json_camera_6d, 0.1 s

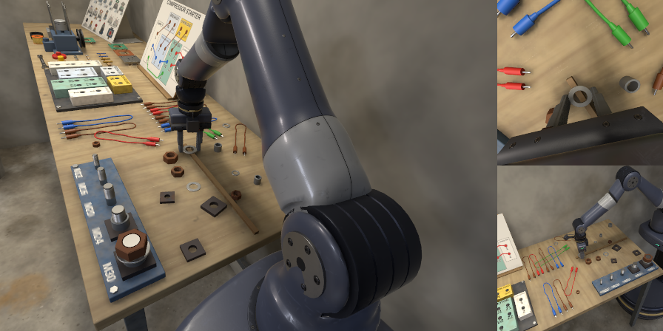R -178 -56 814, -15 79 60, 93 -10 36, 41. Base. Camera 483, 15 -79 -59
{"arm": {"position": [-0.178, -0.056, 0.814], "rotation": [-0.344, -0.610, 0.714, 0.927, -0.100, 0.361], "gripper": 0.041}, "base": [0.000, 0.000, 0.000]}

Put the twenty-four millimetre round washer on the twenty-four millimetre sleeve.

{"arm": {"position": [-0.177, -0.059, 0.812], "rotation": [-0.344, -0.610, 0.714, 0.927, -0.100, 0.361], "gripper": 0.032}, "base": [0.000, 0.000, 0.000]}
